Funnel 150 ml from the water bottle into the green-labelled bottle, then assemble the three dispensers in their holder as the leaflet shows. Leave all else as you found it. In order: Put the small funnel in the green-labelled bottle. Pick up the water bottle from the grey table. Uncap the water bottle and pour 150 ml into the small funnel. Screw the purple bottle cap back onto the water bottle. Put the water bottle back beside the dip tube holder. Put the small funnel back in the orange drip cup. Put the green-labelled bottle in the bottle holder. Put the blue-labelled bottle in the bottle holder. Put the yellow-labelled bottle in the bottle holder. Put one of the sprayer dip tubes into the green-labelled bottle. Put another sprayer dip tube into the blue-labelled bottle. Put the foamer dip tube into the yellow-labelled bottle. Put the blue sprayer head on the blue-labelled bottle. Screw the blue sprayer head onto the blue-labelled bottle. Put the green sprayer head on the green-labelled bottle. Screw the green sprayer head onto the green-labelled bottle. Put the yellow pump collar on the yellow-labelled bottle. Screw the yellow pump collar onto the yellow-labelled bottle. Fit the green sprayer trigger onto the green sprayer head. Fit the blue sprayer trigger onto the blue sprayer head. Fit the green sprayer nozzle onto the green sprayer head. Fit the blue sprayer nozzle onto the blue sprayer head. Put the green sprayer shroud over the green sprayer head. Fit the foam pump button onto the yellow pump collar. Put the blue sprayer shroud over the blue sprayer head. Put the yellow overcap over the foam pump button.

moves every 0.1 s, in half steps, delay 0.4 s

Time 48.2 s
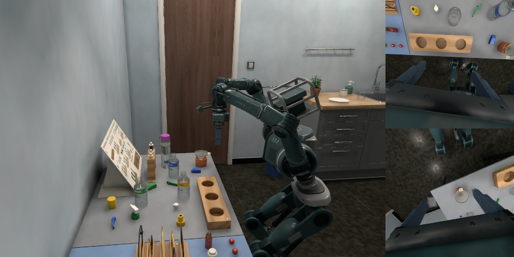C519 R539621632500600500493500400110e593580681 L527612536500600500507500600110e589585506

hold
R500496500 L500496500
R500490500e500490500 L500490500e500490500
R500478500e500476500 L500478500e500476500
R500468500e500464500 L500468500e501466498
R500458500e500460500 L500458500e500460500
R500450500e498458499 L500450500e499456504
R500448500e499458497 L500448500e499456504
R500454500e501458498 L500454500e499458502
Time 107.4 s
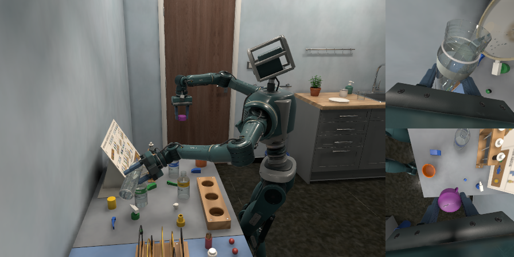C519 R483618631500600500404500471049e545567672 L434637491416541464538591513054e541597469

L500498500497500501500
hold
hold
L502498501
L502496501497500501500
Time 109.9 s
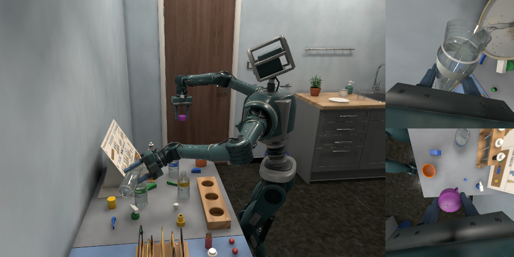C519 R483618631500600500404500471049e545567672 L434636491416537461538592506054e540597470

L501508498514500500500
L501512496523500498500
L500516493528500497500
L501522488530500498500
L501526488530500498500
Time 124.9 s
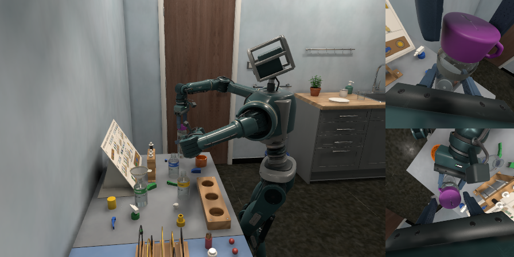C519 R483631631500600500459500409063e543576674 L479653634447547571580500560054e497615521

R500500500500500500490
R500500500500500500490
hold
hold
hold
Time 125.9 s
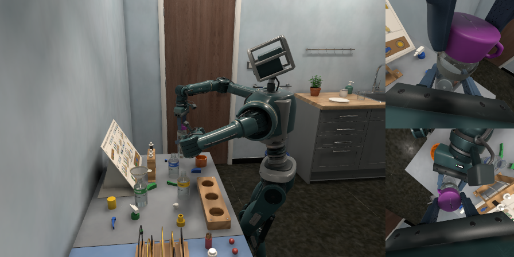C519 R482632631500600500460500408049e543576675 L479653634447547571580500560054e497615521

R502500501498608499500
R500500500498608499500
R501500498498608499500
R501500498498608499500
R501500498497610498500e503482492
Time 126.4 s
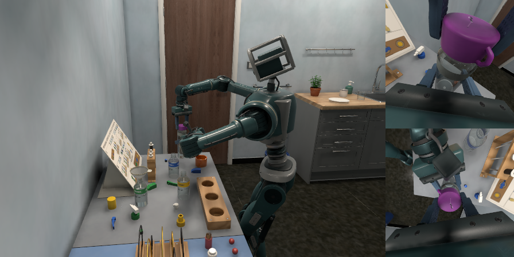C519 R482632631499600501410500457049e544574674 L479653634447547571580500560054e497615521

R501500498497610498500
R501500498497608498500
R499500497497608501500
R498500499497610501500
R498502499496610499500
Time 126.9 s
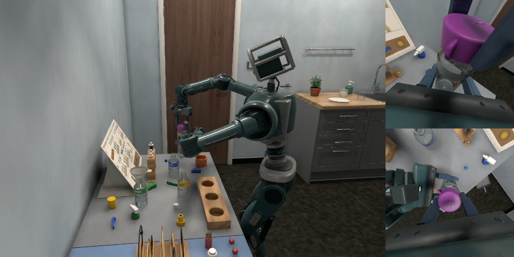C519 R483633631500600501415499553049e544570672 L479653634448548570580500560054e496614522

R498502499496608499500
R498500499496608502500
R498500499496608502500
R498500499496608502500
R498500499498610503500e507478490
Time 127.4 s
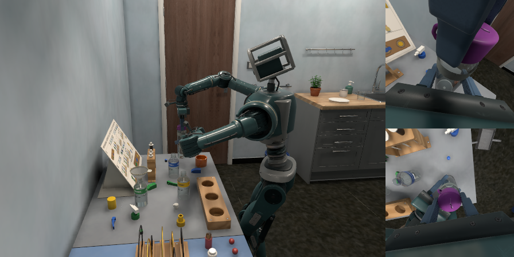C519 R483633631501600501499499600049e545567670 L479653633447548570580501560054e496614522

R498502499498604503500
R498502499498580503500
R497500501498554503500
R497500501498540503500
R497500501498538503500
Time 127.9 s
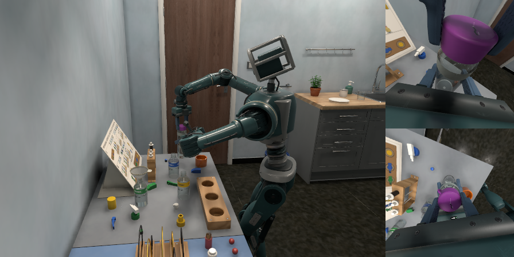C519 R483633631501600501584499555049e545563667 L479653634447548570580502560054e496614522

R497502501498538503500
R496502499499538504500
R497502501499530504500
R497500501501524503500
R496500502501520503500
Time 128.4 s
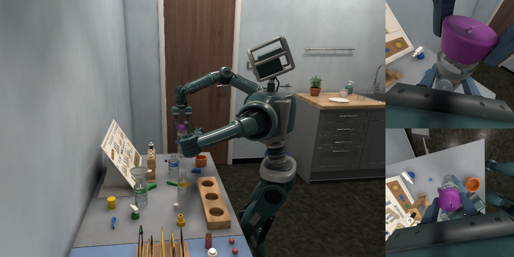C519 R483633631501600500600499508049e546561666 L479653634449547572582501557054e496614521

R496502502501518503500
R496502502499520504500
R500500500500500500500 L500498500500500500500
hold
hold
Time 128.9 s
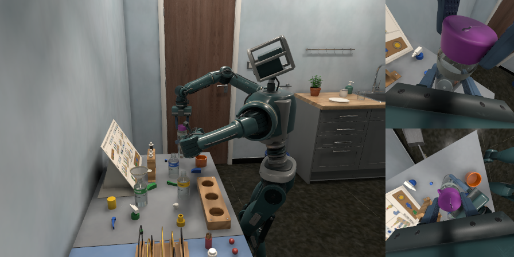C519 R483633631501600500599499490049e546560665 L479653634450546573583500556054e497614520

hold
hold
R500500500500500500516
hold
hold
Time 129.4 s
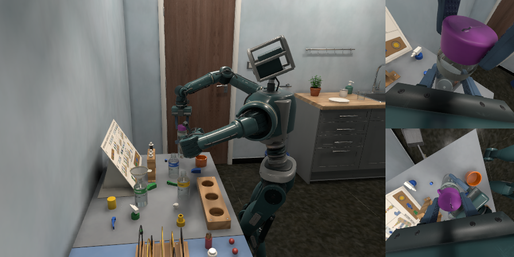C519 R483633631501600499599498488049e546560665 L479653634451547574583499556054e497614520

hold
hold
R500482500
R502454501
R509436518
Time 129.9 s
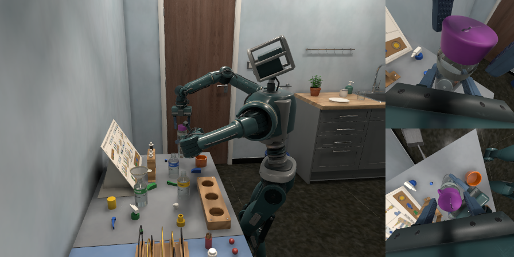C519 R483633631501600499599499488065e546560665 L479653634451546574583500556054e497614520

R523436549
R538450580
R554470603502500501500
R567492612 L489496491500482500500
R572510612 L471488478500452500500
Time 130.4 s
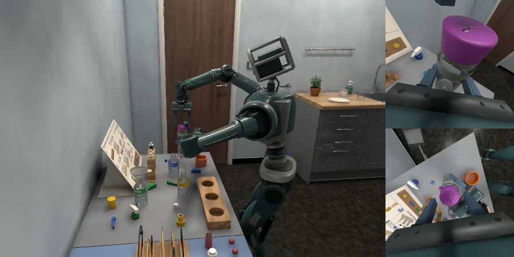C519 R483625632501600500599499488065e548556666 L479653634451546574583500556054e497614520

R573524611 L457484467500434500500e495522547
R574528609500500500500e579518591 L450482460500428500500e493518558
R572526605e579530586 L446482455499426502500e494516563
R568524600e577540580 L449486454500426500500e498516568
R558520586503500499500e569538563 L450488452500426500500e501514568
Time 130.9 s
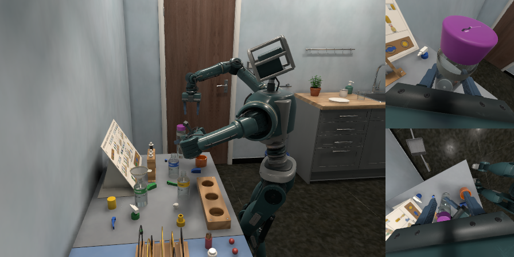C519 R498619658500600500599500488065e565549688 L477652632440547565573500568054e497617523

R547516570e558540550 L450492452500426500500e502514569
R531510544e538532533 L452502453500426500500e506514571
R513504521 L457514457499426502500e511516570
L470532466499438502500e516520563
L486548478500456500500e518524548
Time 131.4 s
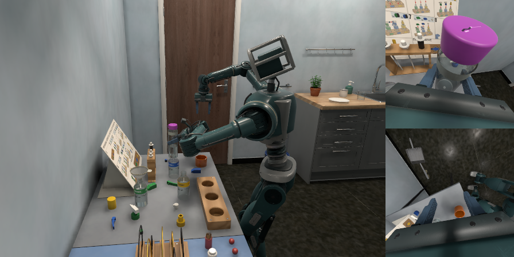C519 R517626684500600500599500489065e586557709 L463648620413547514516500599054e496621539

L497544491500476500500
hold
L500504500500498500500
hold
hold
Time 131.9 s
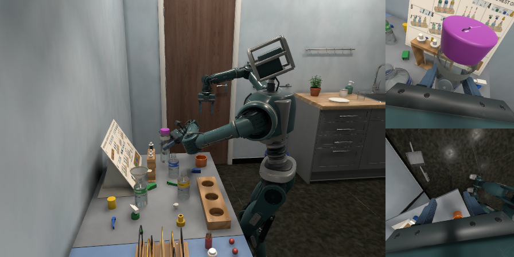C519 R521627690500600500599500489065e591561713 L454654611419547464459500591054e499626555

L500502500
L499506502501500498500
L499510502
L500510500
L500510500
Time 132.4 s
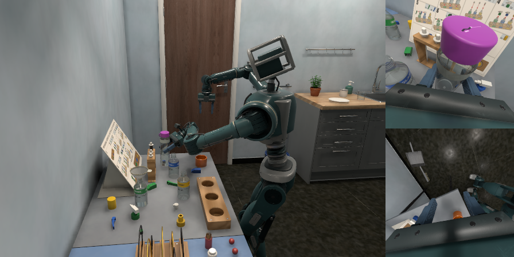C519 R521627690500600500599500489065e591561713 L454657610421547460455500589054e500627557

L500510500
L502510501
L502510501
L502512501
L500512500
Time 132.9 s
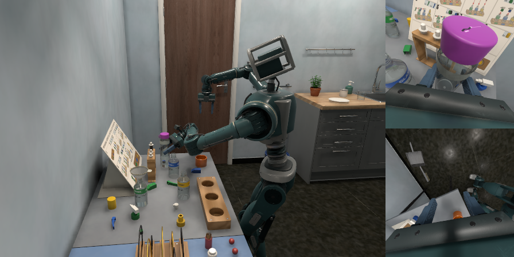C519 R521627690500600500599500489065e591561713 L454660610421547460455500589054e501628557

L500500500
hold
hold
hold
hold
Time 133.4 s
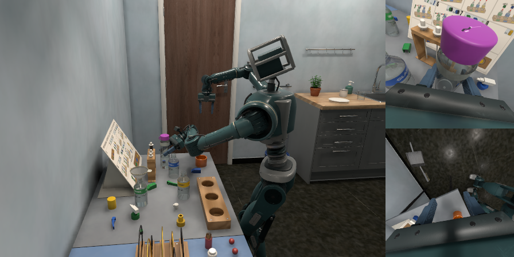C519 R521627690500600500599500489065e591561713 L454662610421547460455500589054e501629557

hold
L500500500500500500515
hold
hold
hold
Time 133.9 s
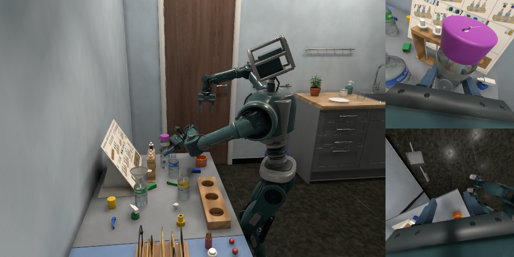C519 R521627690500600500599500489065e591561713 L454662611421548461455500589054e501629557

hold
L509494504
L522486510
L532482521502502501500e490472515
L536480522501502498500e470416528
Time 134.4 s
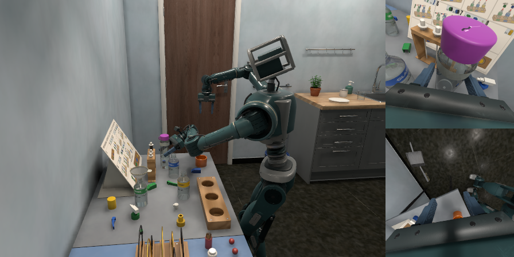C519 R521627690500600500599500489065e591561713 L454662611421548461455500589069e501629557

L548470522501500496500e466380540
L565458517499500490531e477372545
L586446497501504481500e482372519
L591438467501506469500e481378485
L576438428501508462500e484378441
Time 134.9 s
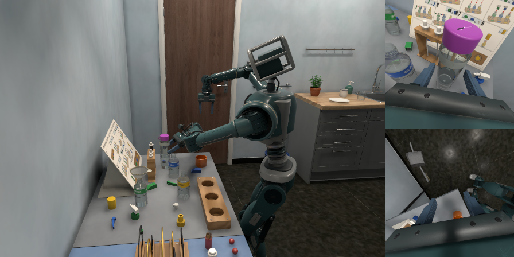C519 R521627690500600500599500489065e591561713 L460659614421548462457500590069e499622561

L554444401502510461500e489376401
L527454383503512459500e501382364
L504460378504514457500e514418331
L484468376504516457500e527466311
L467472380506516458500e543502312
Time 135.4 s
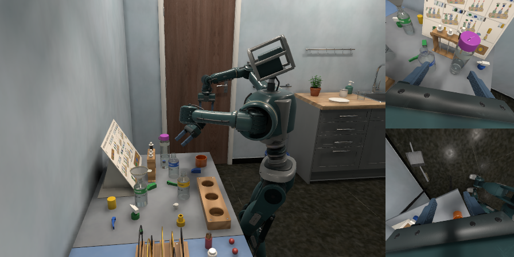C519 R521627690500600500599500489065e591561713 L480645609429562466462507592099e493588560

L451476386508516459500
L440478391508518462500
L432482393509518465500
L427484394509518468500
L423488396508518469500
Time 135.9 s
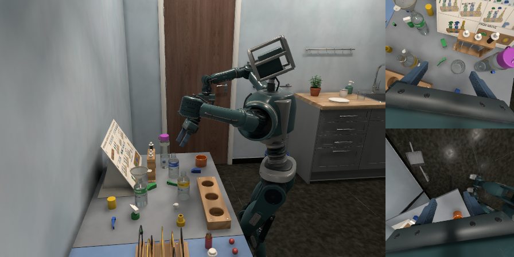C519 R521627690500600500599500489065e591561713 L480635577453585477480515597100e498572517

L422492398509518472500
L421496399508516474500
L421500399508514477500
L426510405507512483500e483496518
L437522417502508489500
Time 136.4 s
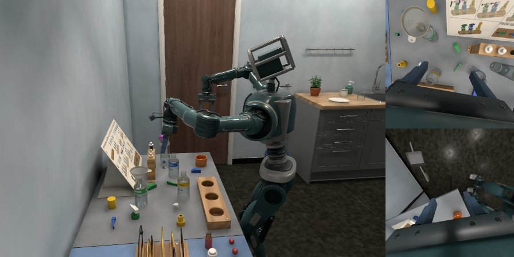C519 R521627690500600500599500489065e591561713 L462630549481598492500509600100e512581490

L459540446499504497500
L479552474
L491534492
L497512498
hold
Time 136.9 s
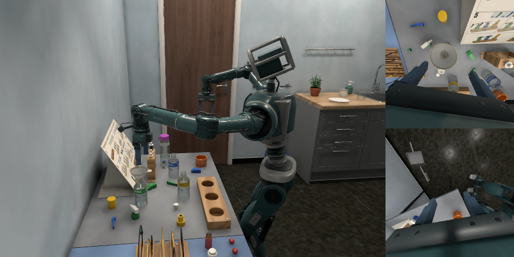C519 R521627690500600500599500489065e591561713 L442631523500600501512499599100e510582491

hold
L505502503
L510506507501500503500
L508508506
L502510501500500500497
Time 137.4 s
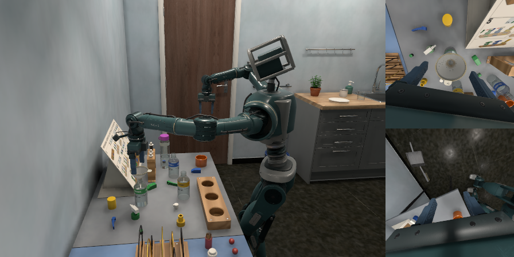C519 R521627690500600500599500489065e591561713 L439639520500600501513500599100e510584492

L498518499500500500500
L499526502500500500497
L500528500500500500497
L500522500500500500496
L500514500
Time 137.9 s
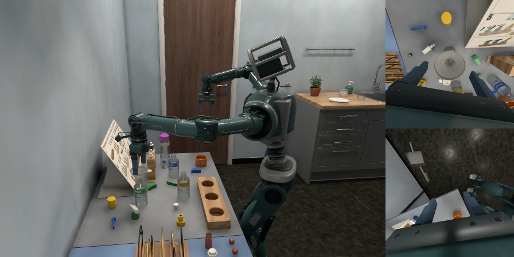C519 R521627690500600500599500489065e591561713 L441640521499600501513500599099e511585491

hold
L500500500
L500498500500500500497
hold
L500500500500500500497
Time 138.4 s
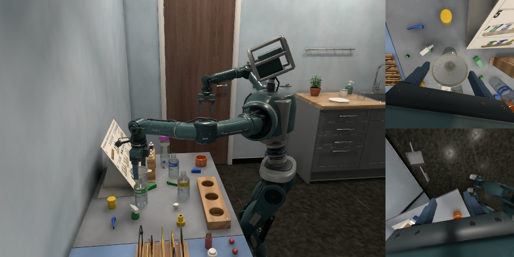C519 R521627690500600500599500489065e591561713 L441646521499600501513500599092e510587491

hold
L500500500500500500497
hold
L500500500500500500497
hold
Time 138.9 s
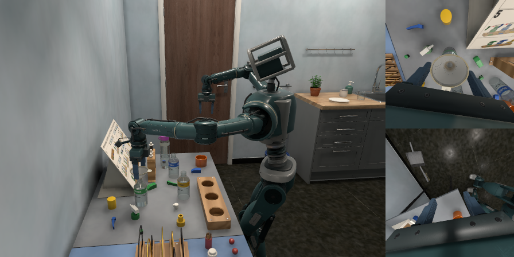C519 R521627690500600500599500489065e591561713 L441646521499600501513500599086e510587491

L500500500500500500497
hold
L500500500500500500497
hold
L500498500500500500497
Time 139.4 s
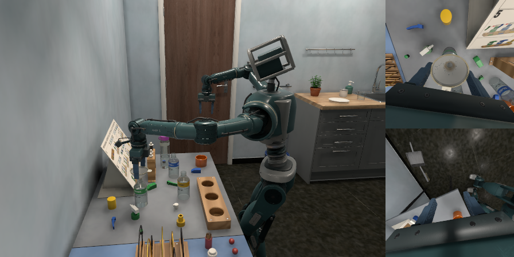C519 R521627690500600500599500489065e591561713 L441646521499600501513500599080e510587491

L500492500
L500480500500500500497
L500464500
L500454500500500500497
L500452500
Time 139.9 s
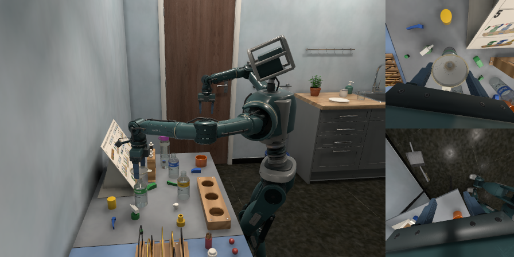C519 R521627690500600500599500489065e591561713 L441646521499600500513500599077e510587491

L500458500
L500476500
L500492500
hold
hold
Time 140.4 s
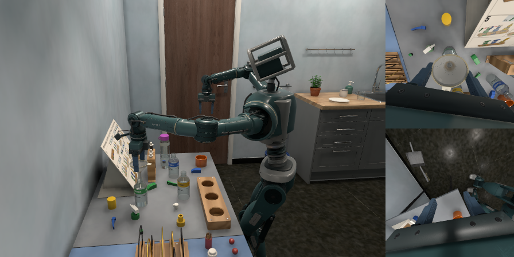C519 R521627690500600500599500489065e591561713 L441637521499600501513500599076e511585491

L524502535e506494494
L552504570e508494491
L569502591e508498491
L576500599e505496496
L578496602503500499500e497492505
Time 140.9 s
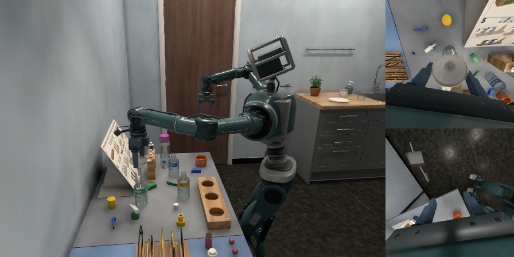C519 R521627690500600500599500489065e591561713 L441633521499600501513500599076e510584491

L580494604e491488513
L580494604
L578496602501500498500
L576500606502500497500
L572506608
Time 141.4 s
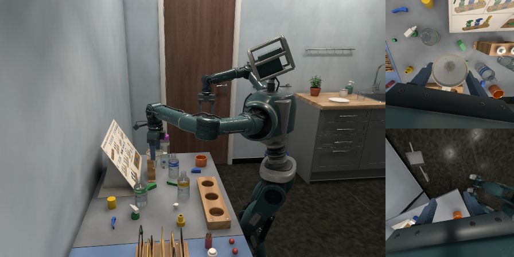C519 R521627690500600500599500489065e591561713 L458634543498600500513500599076e512582490

L567516609e460480567
L563526611502502497500e457484582
L557538610e459494588
L552548606e462504597
L550554605503500499500e467510596
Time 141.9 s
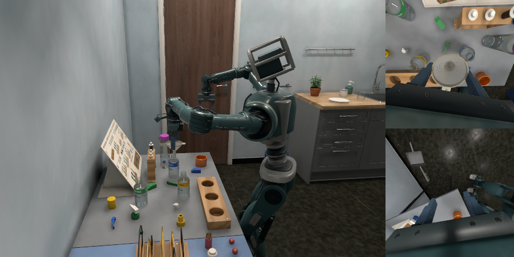C519 R521627690500600500599500489065e591561713 L478633571499600501513499599076e505579500

L551554604e474512600
L551550596
L551542589
L543532576503500499500
L535524559503500499497
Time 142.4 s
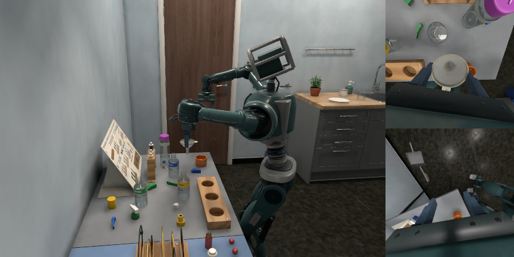C519 R521627690500600501599500489065e591561713 L493644599500600501514499599076e494577524

L519512532
L507504512
hold
hold
hold
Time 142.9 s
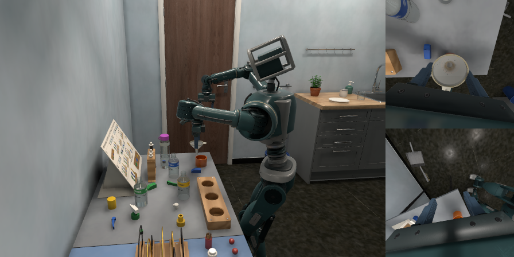C519 R521627690500600500599500489065e591561713 L505654621500600502513498599076e492582548

hold
L501500498
L506502499
L508504498
L509504497
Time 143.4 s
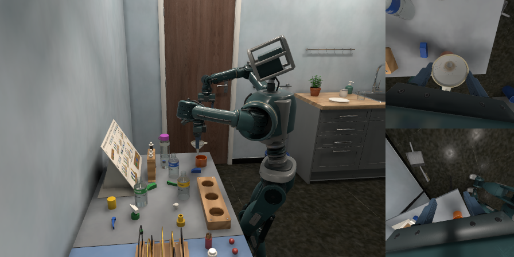C519 R521627690500600500599500489065e591561713 L506655622500600503513497599076e492582549

L509504497
L508504498
L510504499498500499500
L511504498e501494503
L509504497
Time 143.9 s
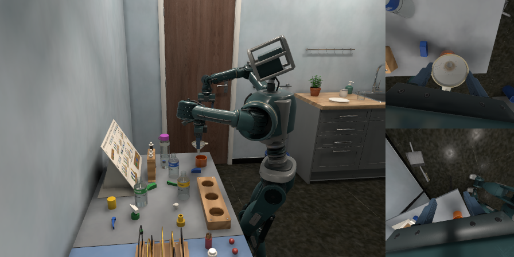C519 R521627690500600500599500489065e591561713 L508655622500600503514497599076e492583549

L509504497
L507506497
L503508499
L502510501
L500512500
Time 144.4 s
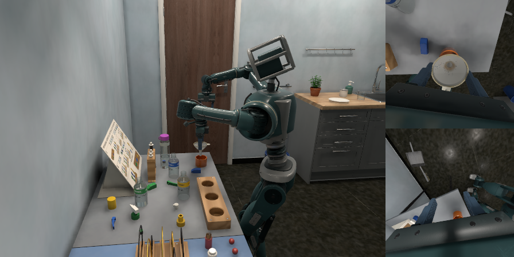C519 R521627690500600500599500489065e591561713 L510657621501600502513498599076e492582550

L500512500
L500512500
L500512500
L500512500
L500510500
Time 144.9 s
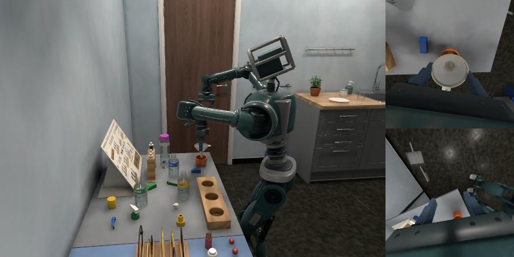C519 R521627690500600500599500489065e591561713 L511659621501600502513498599076e492583550

L500510500
L500512500
L500512500
L500512500
L500512500
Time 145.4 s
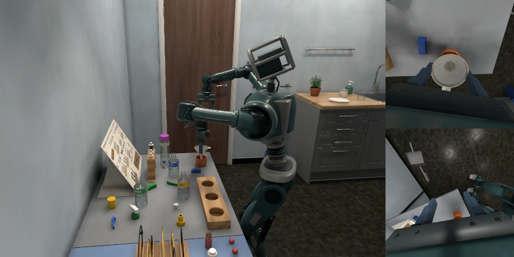C519 R521627690500600500599500489065e591561713 L511662621501600502513498599076e492585551

L500512500
L500512500
L500512500
L500510500
L500510500
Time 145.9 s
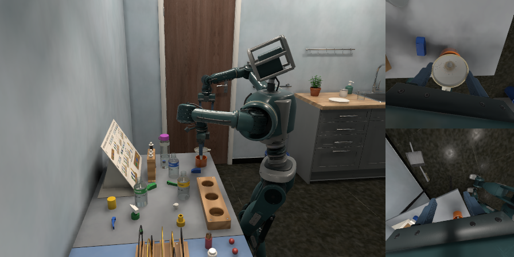C519 R521627690500600500599500489065e591561713 L511665621501600502513498599076e492587551

L500512500
L500512500
L500510500
L500512500
L500512500
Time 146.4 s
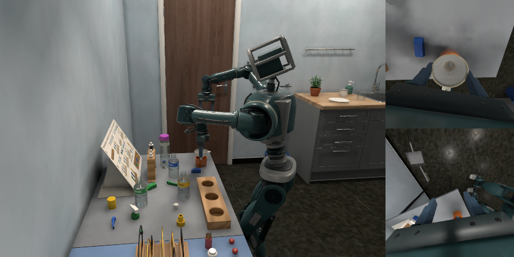C519 R521627690500600500599500489065e591561713 L511668621501600502513498599076e491589552

L500500500
hold
hold
hold
hold
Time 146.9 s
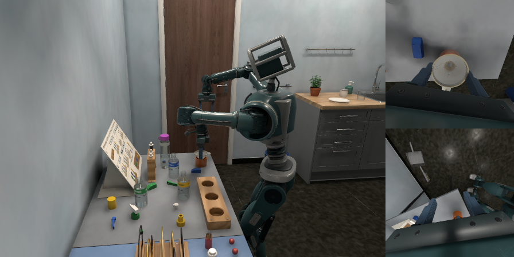C519 R521627690500600500599500489065e591561713 L511671621501600502513498599076e491590552

hold
hold
hold
hold
hold
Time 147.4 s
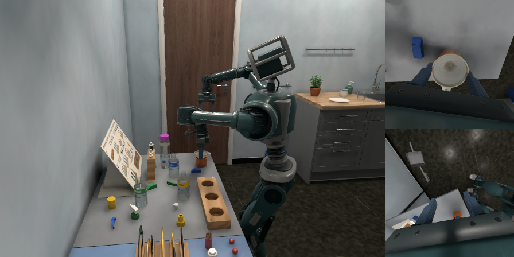C519 R521627690500600500599500489065e591561713 L511671621501600502513498599076e491590552

hold
hold
hold
hold
L500500500500500500522
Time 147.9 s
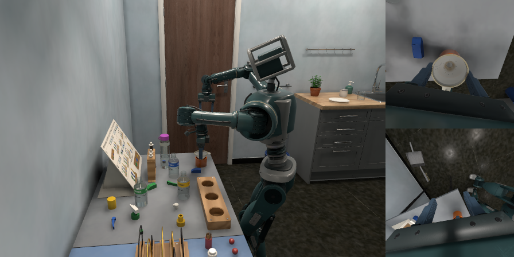C519 R521627690500600500599500489065e591561713 L511671621501600502513498599076e491590552

hold
hold
hold
L500496500
L500472500
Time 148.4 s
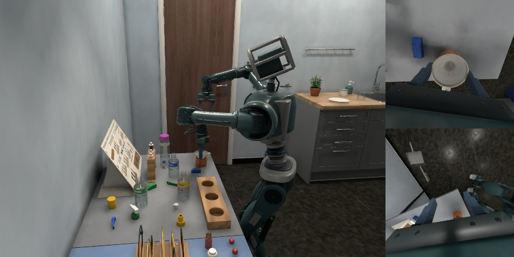C519 R521627690500600500599500489065e591561713 L511671621501600502513498599081e491590552

L498444496
L483430475
L463432447500498500460
L445440420500498500460e505466402
L434450401500498500460e513472386
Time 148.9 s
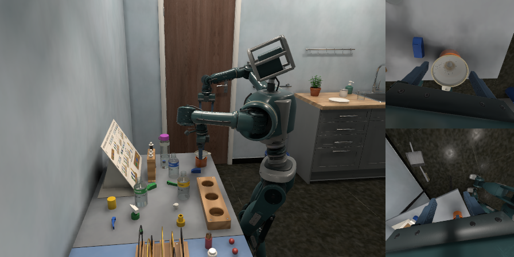C519 R521627690500600500599500489065e591561713 L511668621501600502513498599098e491589551

L429458393498498499461
L429464390497498501500
L427470389497498501500
L425472388
L425474388497498501500e543504413
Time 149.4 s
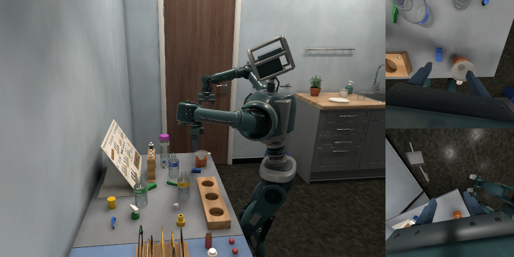C519 R521627690500600500599500489065e591561713 L500651605500600503512497599078e493580531

L424478390e542500429
L424480390497496501500
L424482387
L421486388
L421490388499498502500
